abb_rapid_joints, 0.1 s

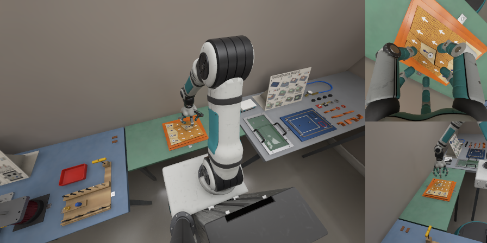R joints 3 24 123 -7 36 -66, 477 -36 140, -6 -7 -100, 35 93 -9, 69, tips 0 -43 147, 47 -15 148, 25 34 147, -25 35 147, -33 -11 146. Torso joints 753. Base. Camera 10 166 867, 53 -17 -83, -30 -95 0
MoveAbsJ [2.5,23.6,123.2,-7.0,36.5,-66.2], vmax, fine, tool0;
g_MoveTo 68.9;
Set_thumb [0.0,-42.6,146.9];
Set_index [46.5,-15.2,148.2];
Set_middle [24.7,33.8,146.8];
Set_ring [-25.3,34.6,146.6];
Set_little [-33.4,-10.9,145.6];
Set_torso [753.2];
Set_base [0.0,0.0,0.0];

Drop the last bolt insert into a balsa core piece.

MoveAbsJ [9.8,20.3,124.7,-6.3,37.7,-72.9], vmax, fine, tool0;
g_MoveTo 89.0;
Set_thumb [0.0,-53.6,146.9];
Set_index [51.0,-16.3,146.7];
Set_middle [31.7,43.7,146.9];
Set_ring [-31.3,43.6,146.6];
Set_little [-51.0,-16.8,146.9];
Set_base [-0.1,0.0,0.0];
